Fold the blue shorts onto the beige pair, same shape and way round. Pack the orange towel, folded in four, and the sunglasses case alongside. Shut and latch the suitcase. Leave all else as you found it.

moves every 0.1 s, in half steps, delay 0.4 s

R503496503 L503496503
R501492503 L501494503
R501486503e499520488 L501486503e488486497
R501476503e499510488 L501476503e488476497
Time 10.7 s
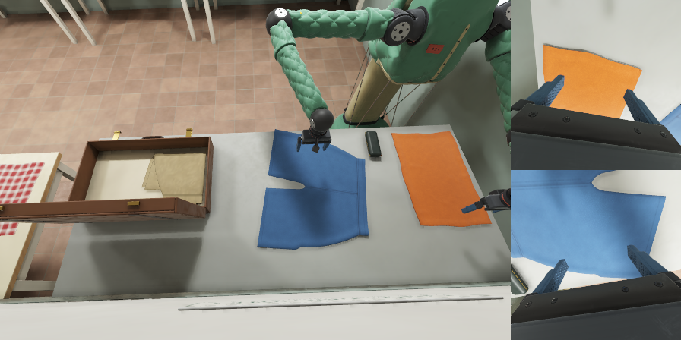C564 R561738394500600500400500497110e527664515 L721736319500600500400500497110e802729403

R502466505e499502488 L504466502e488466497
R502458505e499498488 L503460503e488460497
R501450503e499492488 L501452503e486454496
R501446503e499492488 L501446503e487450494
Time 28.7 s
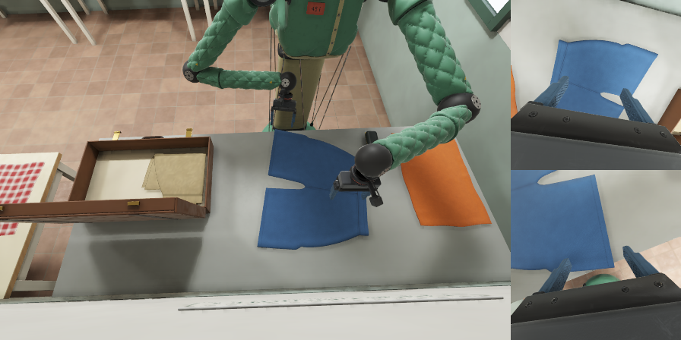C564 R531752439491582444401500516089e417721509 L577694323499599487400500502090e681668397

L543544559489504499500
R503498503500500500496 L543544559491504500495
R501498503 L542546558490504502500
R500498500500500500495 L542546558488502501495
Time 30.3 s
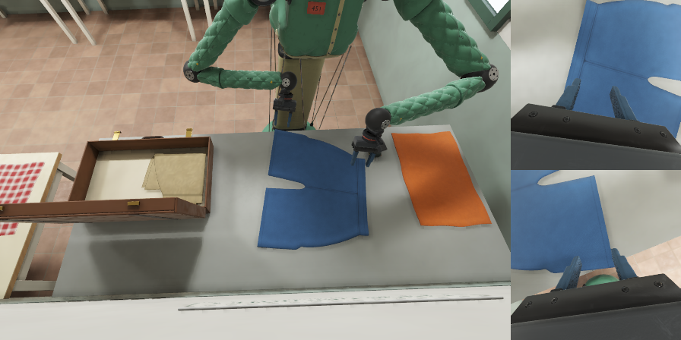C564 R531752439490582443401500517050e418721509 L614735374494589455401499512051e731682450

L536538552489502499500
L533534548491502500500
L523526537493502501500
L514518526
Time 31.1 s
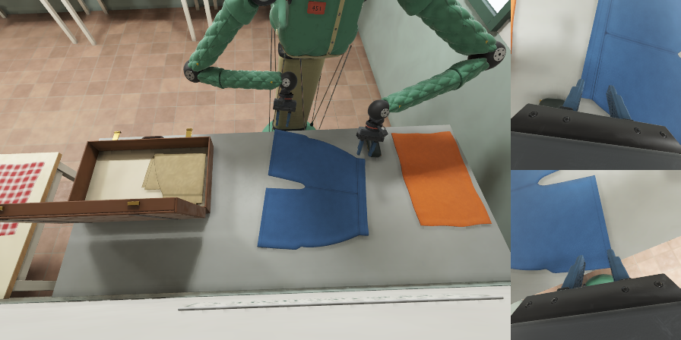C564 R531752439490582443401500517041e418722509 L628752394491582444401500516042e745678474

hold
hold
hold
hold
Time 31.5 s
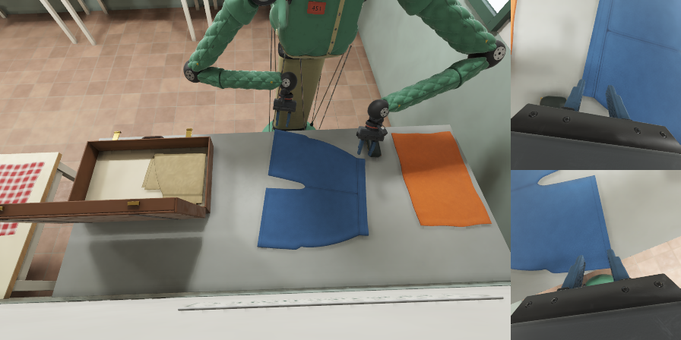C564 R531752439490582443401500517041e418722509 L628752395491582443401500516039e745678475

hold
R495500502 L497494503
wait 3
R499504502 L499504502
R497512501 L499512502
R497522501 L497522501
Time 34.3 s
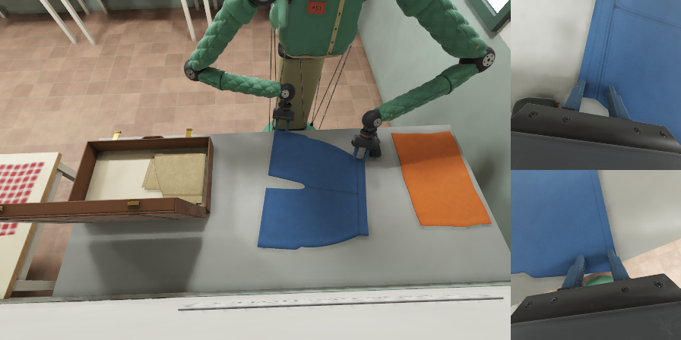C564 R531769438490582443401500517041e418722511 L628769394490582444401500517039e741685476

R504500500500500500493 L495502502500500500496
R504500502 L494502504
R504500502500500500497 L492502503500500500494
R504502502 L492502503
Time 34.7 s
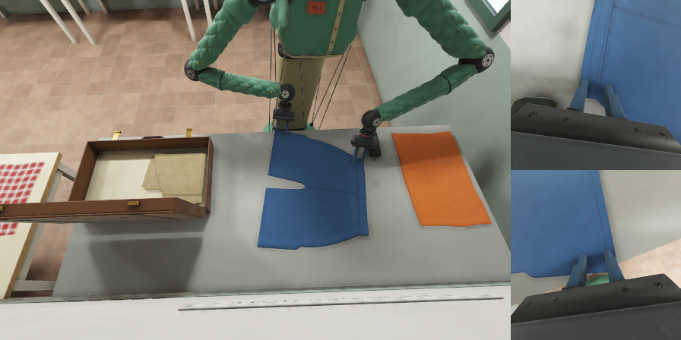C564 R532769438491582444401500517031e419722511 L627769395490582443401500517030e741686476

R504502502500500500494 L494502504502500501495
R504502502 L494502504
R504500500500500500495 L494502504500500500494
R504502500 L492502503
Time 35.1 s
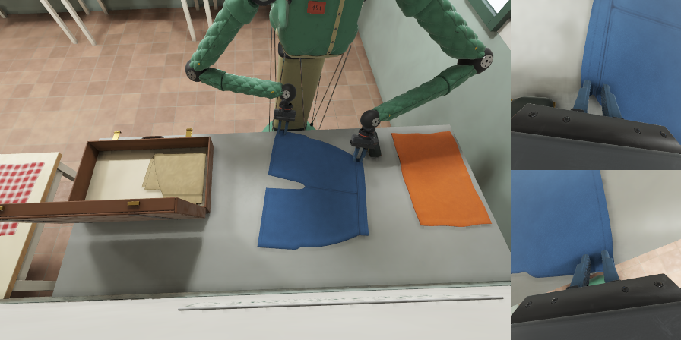C564 R533769438490582444401500517022e420723511 L626769395491582443401500516021e740687476

R504502502500500500495 L492502503502500501496
R504502502 L492502503
R504502502501498498497 L494502504501500498497
R504500502 L494502504
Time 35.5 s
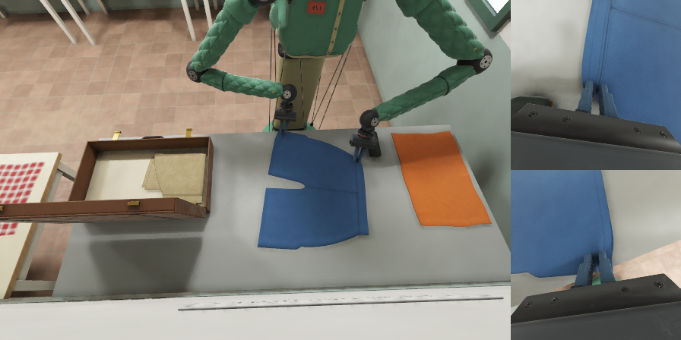C564 R534769437490582443401499517013e421724511 L625769395491581443401500516013e740688475

R504502502 L492502503502500501500
R504502502 L491502505
R504502502
hold
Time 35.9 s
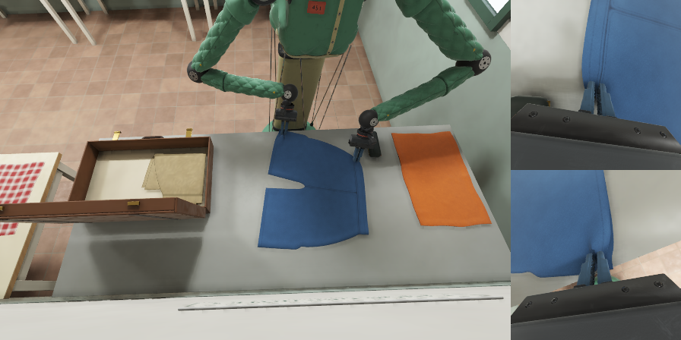C564 R535769437490582443401500516006e422725511 L624769395491582443401501516007e739688475

hold
hold
hold
hold
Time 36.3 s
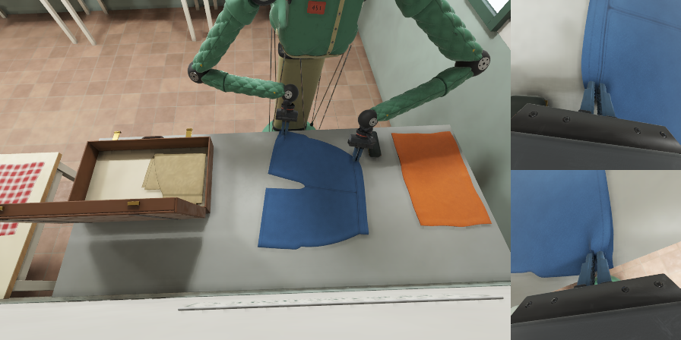C564 R536769437491582443401500516006e422725511 L624769395491582443401500516007e739689475

R499494497 L496498500
R498486490 L495494496
R496476480503500499490 L494486489503502499500
R493466473 L495478482504500500500
R492460465503500499500 L494472480504500500500
R492456464503500499500 L494472480
R491452461505502498500e502498457 L495470478503500499500
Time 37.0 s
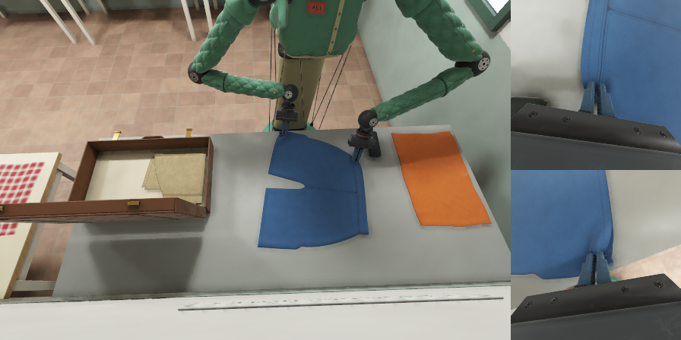C564 R535767435491582444401500516005e422725509 L623768394491582444401500517007e739689473

R491454463e501498454 L496470476505500498500
R491456461504500500500 L496470476507500499500
R493456462507498499500 L496470476507500499500
R491454463507500499500 L495470478505500498500
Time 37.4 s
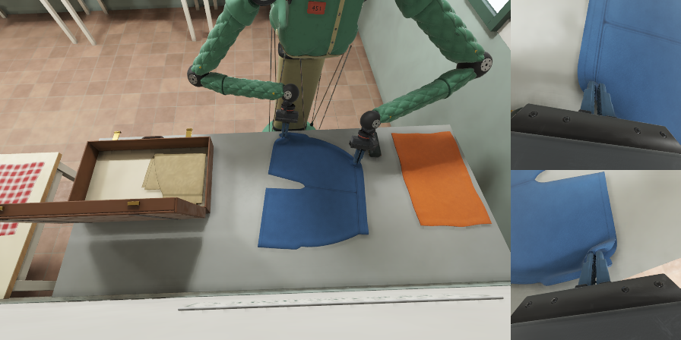C564 R534758426491584447401500517004e423725502 L622762389491584447401500517007e738687469

R492456465507500499500 L495470478505500498500
R492454464507500499500 L495470478507500499500
R493454462507500499500 L494470475507500499500e492488465
R493456462507500499500 L493472477507500499500
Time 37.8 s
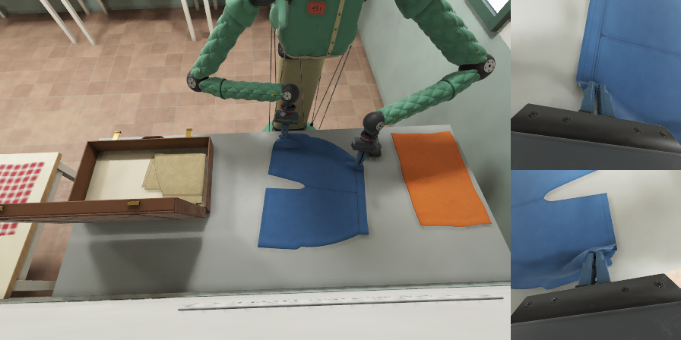C564 R532748417492587451401500516004e423725494 L621756383492587451401500517007e737685464

R491456461507500499500e508494449 L493470477507500499500
R491456461507500499500 L496470476507500499500
R491456461507500499500 L496472476507500499500
R491456461507500499500 L496472476510500498500
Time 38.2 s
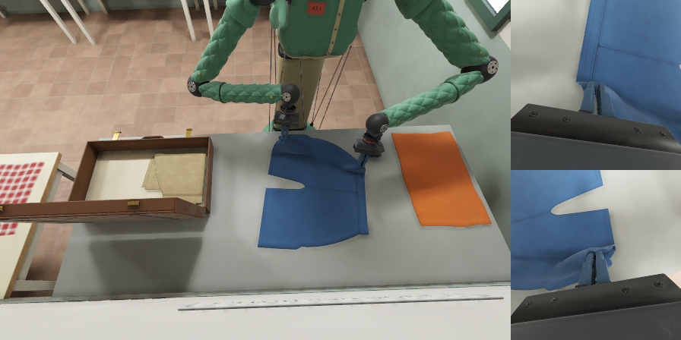C564 R531739409493589456401500516004e425725484 L620751377492589456401500517007e735683458

R491456461509500500500 L494470475510500498500
R491456461510500498500 L494470475510500498500
R492456459510500498500e512486444 L496472476510500498500
R492456459510500498500e495464429 L494470475510500498500
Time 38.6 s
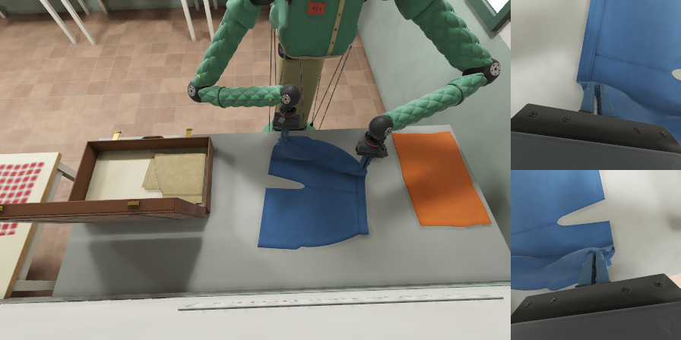C564 R529729400494592461401500516004e428723474 L620745372493592462401500517007e733681452

R490456458510500498500e478442418 L494470475510500498500
R490462458510500498500e471430419 L495474473510500498500
R490466458510500498500e471426423 L495476473510500498500
R491468456512500499500e471424428 L493480473510500498500
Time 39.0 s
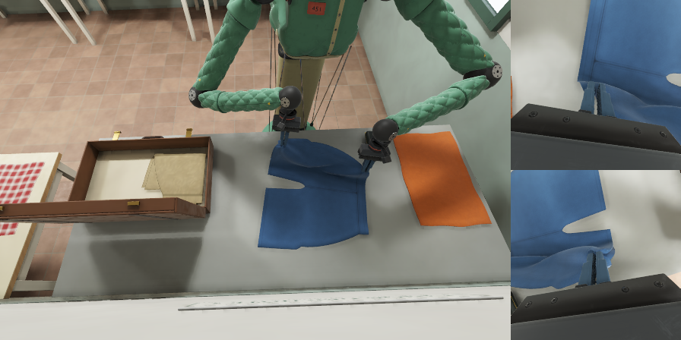C564 R528720390495595468401500516004e429719462 L618739366494595469401500517007e731679446

R490472454512500497500e475422434 L493482473512500499500
R491476452513500495500e476424441 L495484472514498498500
R491478452515500496500e482426443 L494484471514500498500
R490480454514500498500e490434449 L494488471514500498500
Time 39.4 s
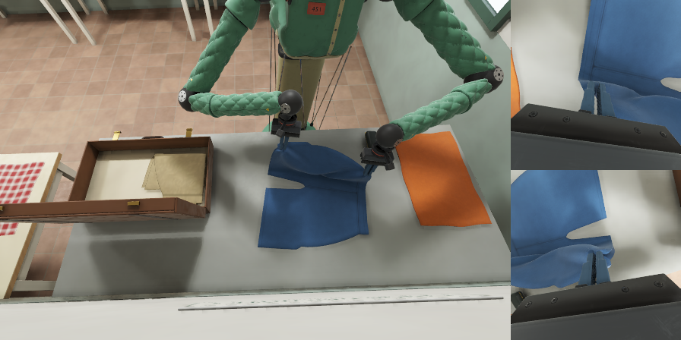C564 R526713380496597476401500517004e422703445 L617735359496597476401500517007e727678439

R492484459512500497500e495446458 L496490474512500497500
R494488469508498497500e499462469 L497492483508500497500
R496492480505498498500e501474478 L499492488504500500500
R497494492
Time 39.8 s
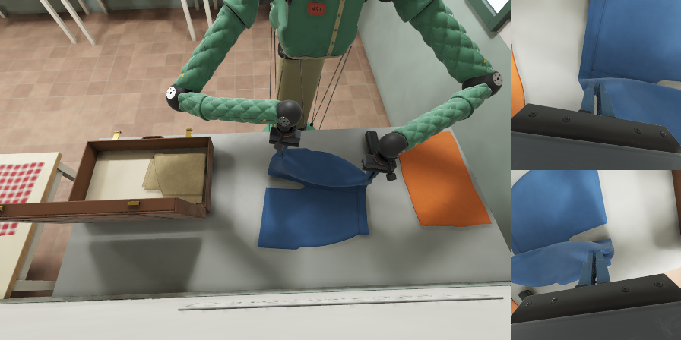C564 R524709369498599486401500517004e418687434 L616732352497599487401500517007e721677431

hold
L499498502
hold
hold
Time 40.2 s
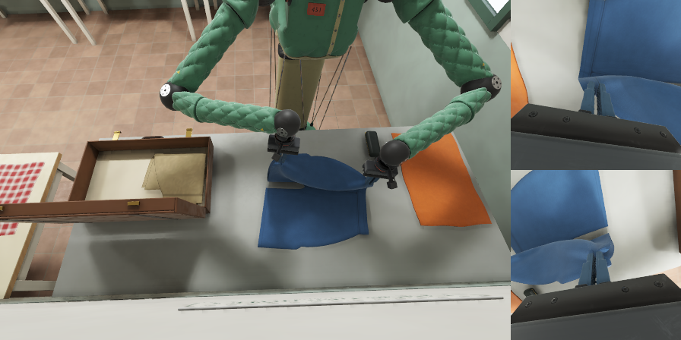C564 R523708364499600492401501516004e416680430 L615731349498600492401499517007e719677428

hold
R501496503 L503498503
L503498503
R501496503
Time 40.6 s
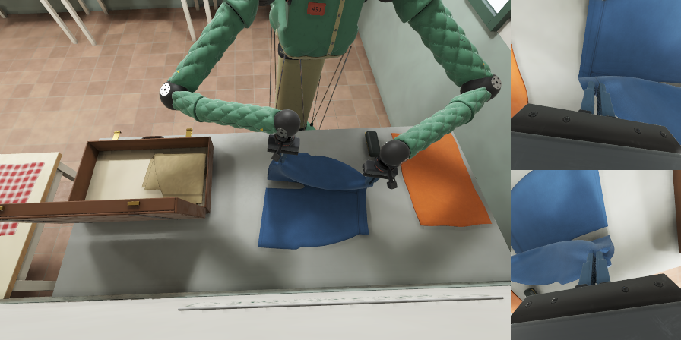C564 R523708364499600491401501516004e416680430 L615731349498600491401500517007e719677428

hold
hold
hold
hold
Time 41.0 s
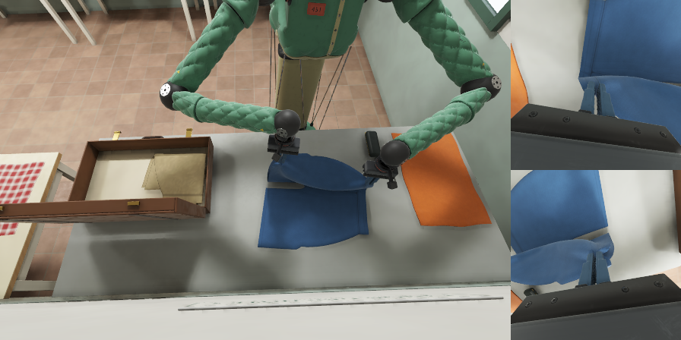C564 R523708364499600491401501516004e417680429 L616731349498600491401500517007e719677428

hold
hold
R499496493502500501500 L500496496503500499500
R497496483504500500500 L501496489505500498500
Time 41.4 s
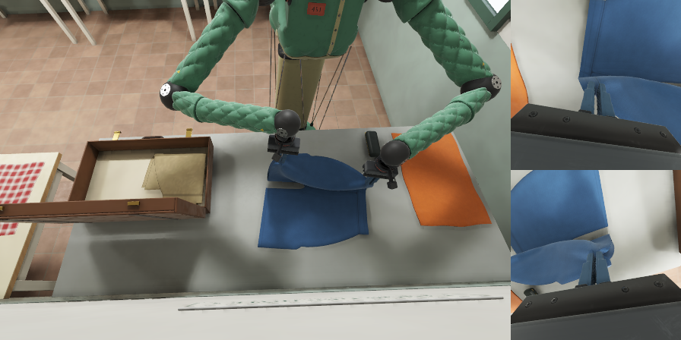C564 R523708364499600491401501516004e417680429 L616732349498600491401500517007e719677428

R495498472507500499500 L499498482507500499500
R494500464509500500500e512480473 L497500477510498498500
R493502457510500498500e509464465 L497500472510498498500
R491502452512500499500e515474467 L495498472511500496500
R490504454512500499500 L497498472512500497500
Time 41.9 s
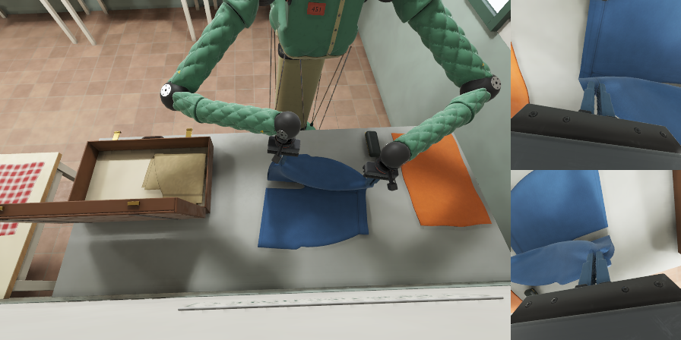C564 R523708361499600494401500516004e418680428 L616731347499600494401500517007e717677426

R493504457512500499500 L495498473512500499500
R491508456512500499500 L496504474510500498500
R493512457510500498500 L496506474510500498500
R494520460507500499500 L498510475510500498500
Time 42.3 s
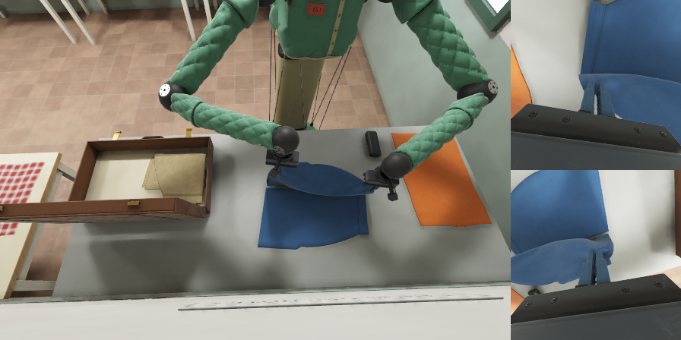C564 R521709350500600502401500516004e420675422 L615732340501600502401500516007e711676420

R494528460507500499500 L496514476510500498500
R493532462507500499500 L497520477507500499500
R493534462509500500500 L496522476507500499500
R493536462509500500500 L497524479508500497500
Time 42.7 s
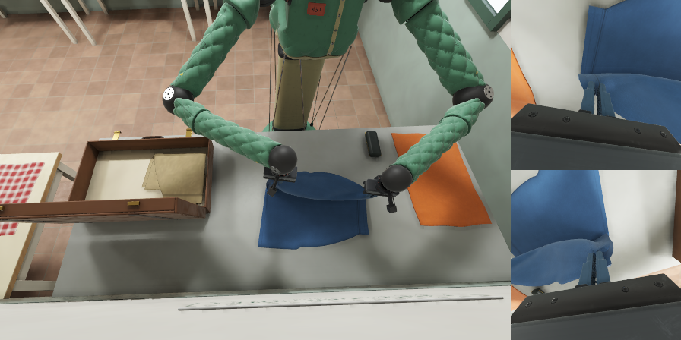C564 R519712340502599511401500516004e425675418 L614734334502599511401500516007e704677415

R495538463508500497500 L497524479508500497500
R494536464507500499500 L497522479509500500500
R495534467507500499500 L497520479507500499500
R495534467505500498500 L498520479505500498500e455500473
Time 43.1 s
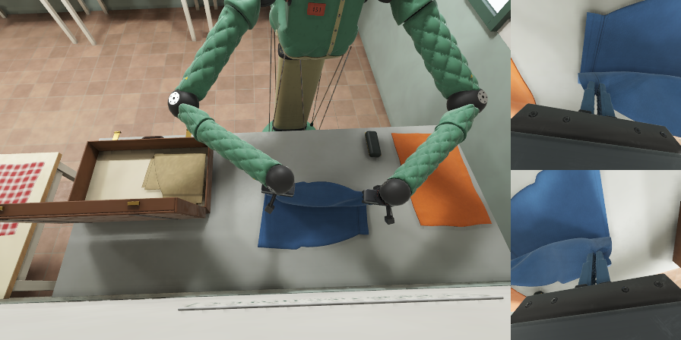C564 R517720331502598518401499516004e431677414 L613739328503598518401500516007e697678411

R495534467504500500500 L498520481505500498500
R495534467504500500500 L496520480507500499500
R495536467504500500500 L498522481507500499500
R494538469505500498500e550500468 L498522481504500500500
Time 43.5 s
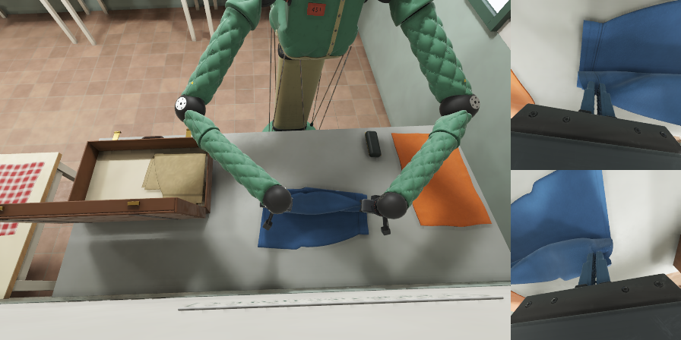C564 R516729323504597525401500517004e437679410 L612745323505597524401501516007e691679407

R494538469507500499500 L499524482504500500500
R497532472504500500500 L499522484505500498500
R497530479504500500500 L500518487505500498500
R499522484 L497512492
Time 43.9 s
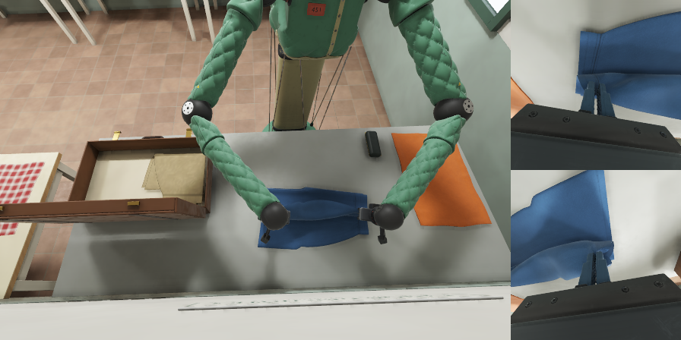C564 R515738315505596529401500516004e444680406 L611750318505595530401501516007e683680403

R498514490 L500508496
R501504498500500500500 L501502498500500500500
R502500501
hold
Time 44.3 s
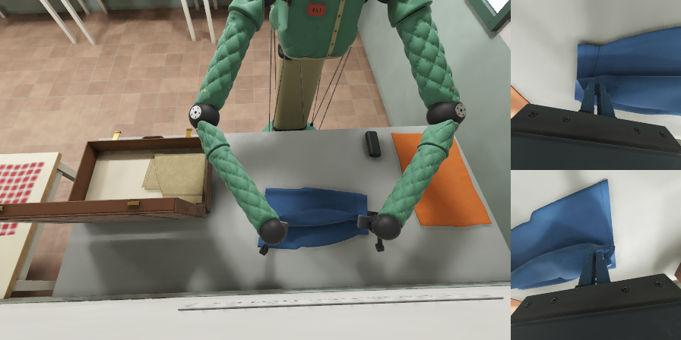C564 R514746309506594534401500517004e451681403 L611755314506594534401500516007e677681401

R501496503
hold
hold
hold
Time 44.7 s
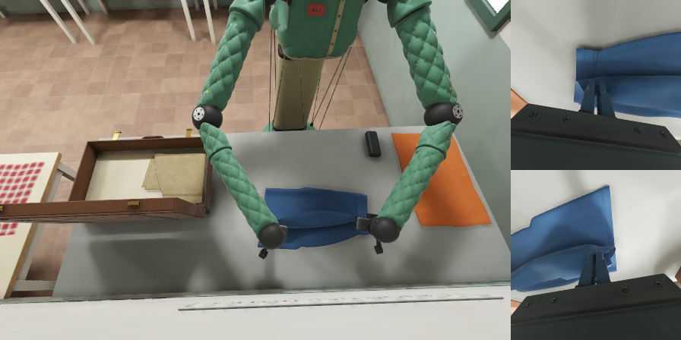C564 R513748308506594534401500517004e452681402 L611756314506594534401501516007e676681400

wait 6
R502502501 L501500503
R500510500502500501500 L501504503502500501500
R501520498 L499508502504500500500
R500526496503500499500 L500512500
R499532493505500498500 L501514498503500499500
R498532490 L503514497504500500500
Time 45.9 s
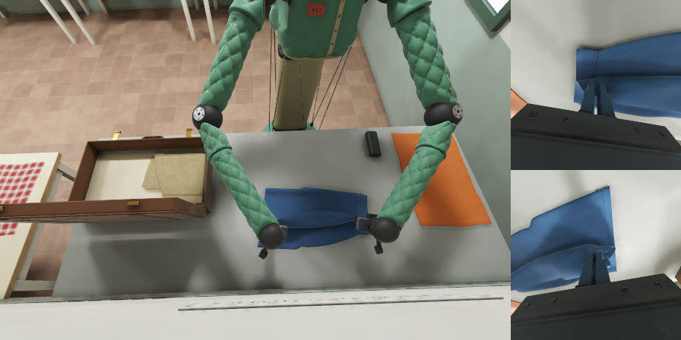C564 R514748307506594534401500517004e453681402 L611757313506594534401500516007e676681400

R499530488504498500500 L500514496504500500500
R498528486504498500500 L501514494504500500500
R499524484504500500500 L501512492505500498500
R497522483504500500500 L500510491505500498500
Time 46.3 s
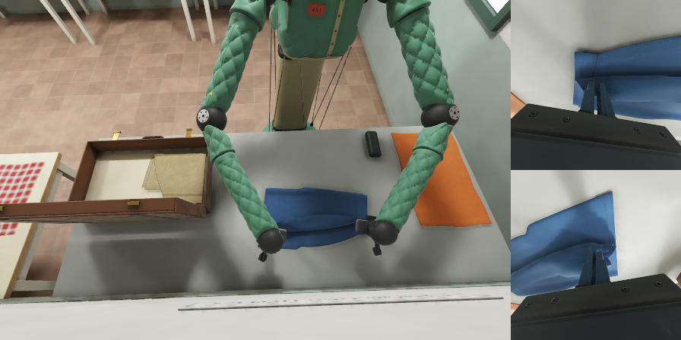C564 R513755306506593537401500517003e458683400 L611760313506593537401500516007e672682399

R498518481504500500500 L499510488506502501500
R498514481504500500500 L501508487504500500500
R498508486504500500500 L500504491503500497500
R499504493 L501500494503500499500
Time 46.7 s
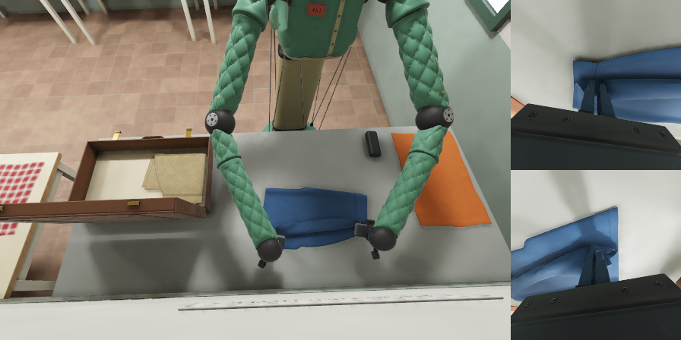C564 R512762302507591541401500516003e468683396 L611764311507591541401500516007e665682397

R500498500500500500500
R498496504
hold
hold
